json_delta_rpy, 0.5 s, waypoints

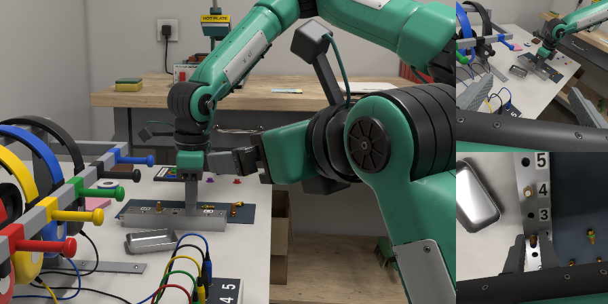R 532 -384 45, 2 0 -100, -7 -100 0, 20. L 446 8 260, 38 -89 -26, -90 -42 14, 110. Camera 521 531 391, -6 -97 -25, -100 6 1

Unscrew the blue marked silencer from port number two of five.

{"right": {"position": {"x": -0.1, "y": -0.3, "z": -0.3}, "rotation": {"roll": 0.7, "pitch": 0.3, "yaw": -57.9}}, "left": {"position": {"x": 0.1, "y": -0.1, "z": 0.0}, "rotation": {"roll": -0.1, "pitch": -0.1, "yaw": 0.0}}}
